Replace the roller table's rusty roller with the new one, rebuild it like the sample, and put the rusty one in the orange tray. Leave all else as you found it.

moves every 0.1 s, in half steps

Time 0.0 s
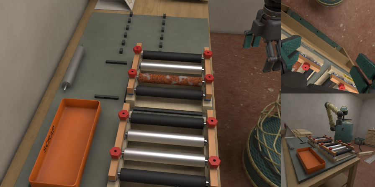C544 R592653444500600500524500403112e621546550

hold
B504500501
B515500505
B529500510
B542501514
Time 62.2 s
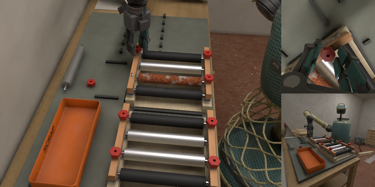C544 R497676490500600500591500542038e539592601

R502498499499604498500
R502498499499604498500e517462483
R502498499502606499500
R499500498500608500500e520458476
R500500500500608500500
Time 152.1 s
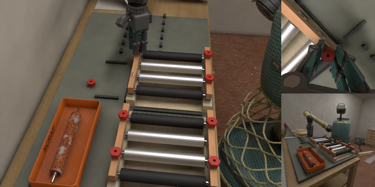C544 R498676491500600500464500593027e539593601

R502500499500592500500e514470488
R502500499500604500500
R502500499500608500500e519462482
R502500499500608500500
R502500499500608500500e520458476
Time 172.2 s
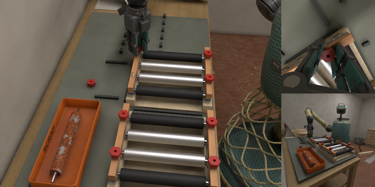C544 R498677491500600500589500546027e544581595

R500500500500610500500e525454470
R502500499500610500500
R502500499500610500500e528448460
R502500499499610498500
R502500499499608498500
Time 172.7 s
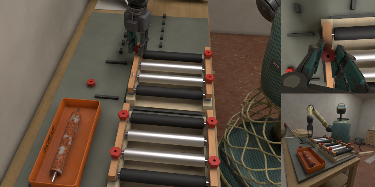C544 R498677491500600499585500447027e552567586

R502500499500610497500e535446446
R502500499500610497500
R502500499502610499500e539448433
R502500499502610499500
R502500499502608499500
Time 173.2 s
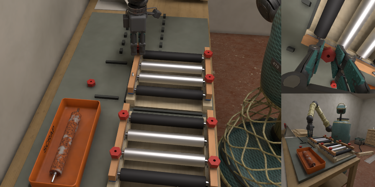C544 R498677491500600499497499400027e563553569

R502500499502608499500e542456417
R502500499502610499500
R502500499502610499500
R502500499502610499500e543470406
R502500499502608499500
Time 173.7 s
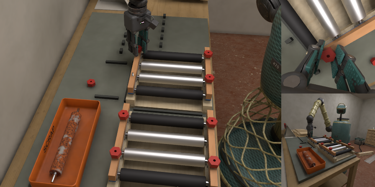C544 R498677491500600499412499453027e575542545

R502500499502608499500
R502500499502608499500e539488399
R502500499502588499500
R502500499502544499500
R502500499502512499500
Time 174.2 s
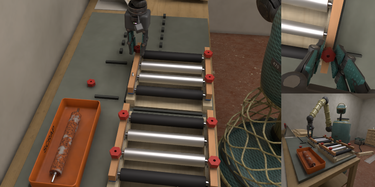C544 R498677491500600500403500523027e583540523

hold
hold
R502500499500490500511
R502500499500480500500
R500500500500466500500
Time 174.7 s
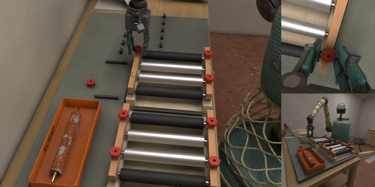C544 R498677491500600500401500513038e583540525

R500500500500448500500e479504549
R500500500500422500500
R500500500500400500500e461514591
R500500500500392500500e456522600
R500500500501392502500
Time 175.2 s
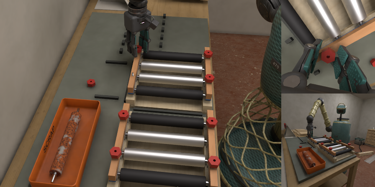C544 R498677491500600500424500435038e574542545

R500498500501390502500e457532594
R500498497500390500500
R500500500500392500500
R500500500500392500500e454548584
R502498499500390500500
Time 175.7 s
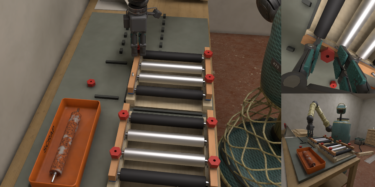C544 R498677491500600500519500402038e562553569

R500500500500390500500
R500500500500392500500e459556566
R500500497500392500500
R500500500500390500500e463558555
R500500500500390500500
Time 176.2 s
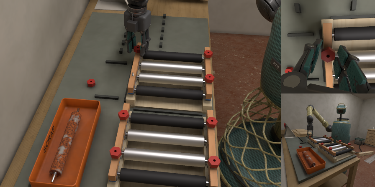C544 R498677491500600500594500467038e551568586

R502500499500392500500e470554544
R502500499500392500500
R500500500500390500500e473550534
R499500498500390500500
R500500500500392500500e477546526
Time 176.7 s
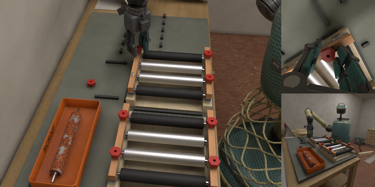C544 R498677491500600500576499565038e544582596

R502500499500392500500
R502500499500392500500e481542521
R500500497500396500500
R500500500500406500500
R500500500498418501500e490530514
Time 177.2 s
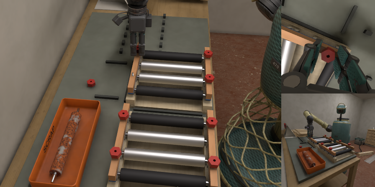C544 R498677491500600500491500600038e539592601

R502500499500444500500
R502500499500470500462
R500498497500492500500
R502498499500508500500
R500500500500526500500
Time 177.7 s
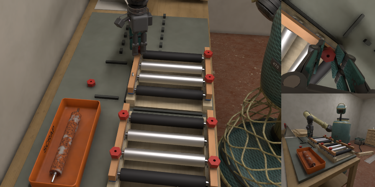C544 R498677491500600500477500597027e538594602

R500500500500544500500e504490499
R500500500500568500500
R500500500500590500500
R500500500500600500500e515466487
R500500500500602500500
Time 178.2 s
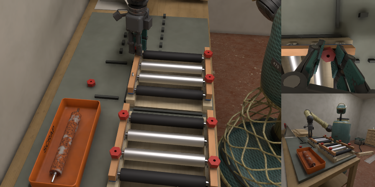C544 R498677491500600500549500587027e541588599

R500500500500602500500e519464482
R500500500500602500500
R500500500500602500500e521460478
R500500500500600500500
R500500500499600498500
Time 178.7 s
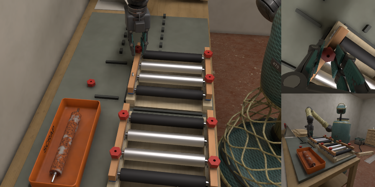C544 R498677491500600500600500509027e546577593

R500500500499602498500e525456470
R502500499499602498500
R502500499499602498500e527454462
R502500499499600498500
R502500499499600498500e533454452
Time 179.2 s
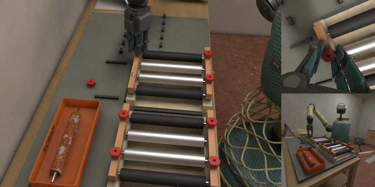C544 R498677491500600500564500423027e554563582

R502500499499602498500
R502500499499600498500e536454443
R502500499499590498500
R502500499499578498500e529466450
R502500499499574498500
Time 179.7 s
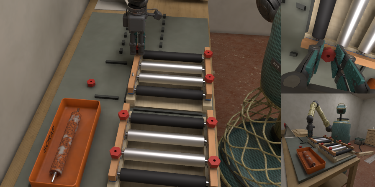C544 R498677491500600500485500401027e564551566

R502500499500572500500e526472450
R502500499500572500500
R502500499500572500500
R502500499500572500500
R502500499500572500500e527482442
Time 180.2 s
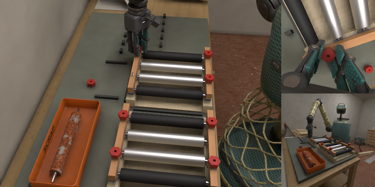C544 R498677491500600500426500433027e572544550

R502502499500574500500
R502502499500572500500
R502502499500556500500
R502502499500536500500
R502502499500528500500e506498481
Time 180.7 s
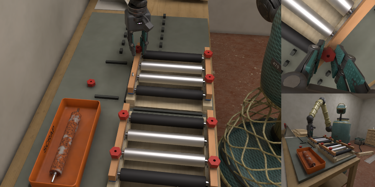C544 R498677491500600500403500477027e578541537

R502502499500526500500
R502502499500526500500
R502502499500526500500
R502502499500526500500
R502502499500526500500
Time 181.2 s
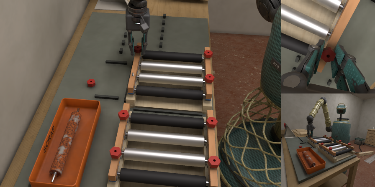C544 R498677491500600500400500499027e580540532

R500500500500498500500
hold
hold
hold
hold
R500500500500496500515
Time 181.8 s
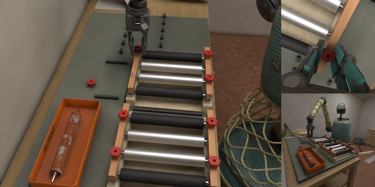C544 R498677491500600500400500497027e580540531

hold
hold
hold
R502498499
R502488499
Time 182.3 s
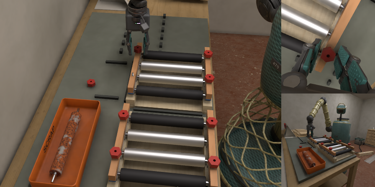C544 R498677491500600500400500496042e580540532

R500474500
R494458495500490500500
R483448490500478500513e504496529
R468458483500458500500e477508541
R454478476500438500500e450522543
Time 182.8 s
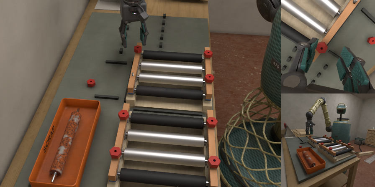C544 R493666488500600500404500472055e581539538

R445494470502428499500e433534540
R442498467500424500500
R445498468500424500500
R446498469498424501500
R445500468498424501500e432548529
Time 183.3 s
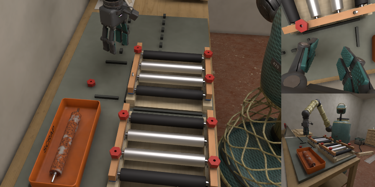C544 R478665479500600500446500416055e562550547

R444502469498424501500e431552524
R445502470501424502500e437552518
R446500469501424502500
R446500469498426501500
R448502471498426501500
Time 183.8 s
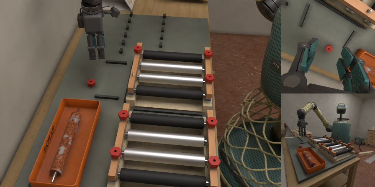C544 R462666471500600500516500401055e545564550

R455512475498424501500
R466524480498424501500e453552509
R479538488500426503500e457550516
R488548494500426503500e464548518
R498556497500426500500e467546519
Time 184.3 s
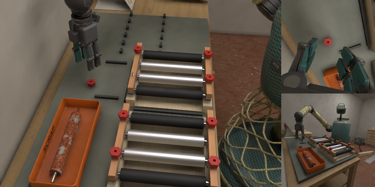C544 R455675467500600500577500436055e532578553

R499560498500426500500e468546520
R500550500498440501500e476536517
R500534500498458501500e485526513
R502516499500476500500e492514506
Re497506502
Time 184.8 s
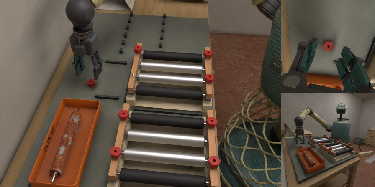C544 R455685467500600500596500473055e527587556

hold
hold
R501506502500516500486
R503514500500532500500
R502522499501542502500
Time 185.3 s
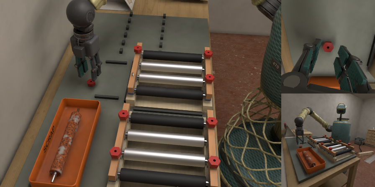C544 R456687467500600500591500458041e527586555

R500526500501548502500e502494482
R500534500500540500500
R501540502500528500500
R500538500500514500500
R502528499
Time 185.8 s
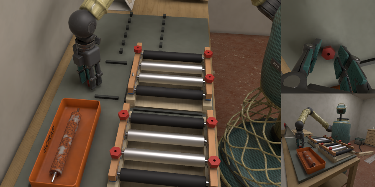C544 R456697468500600500576500435041e526587551

R502514499
hold
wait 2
R500500500
R500500500500500500460
hold
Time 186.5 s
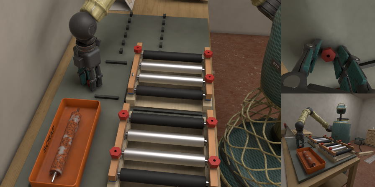C544 R456698468500600500576500436035e526587551

hold
hold
hold
hold
R500490500
R500476500
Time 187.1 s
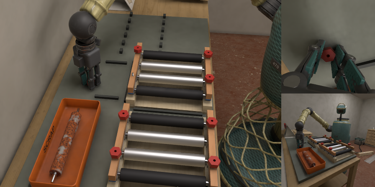C544 R456697468500600500576500436027e526587551

R502458499500488500500
R502438499500466500500e507492524
R500430500500444500500e506498533
R500432503500430500500e501504533
R502438499500422500500
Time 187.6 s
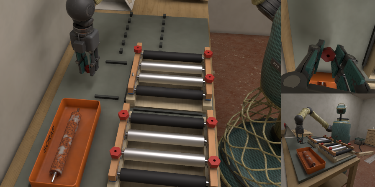C544 R456680468500600500597500476027e528585557

R502440499500420500500
R509446499500422500500
R518454497500422500500e498508526
R528468495501420502500e497512527
R539482492501420502500
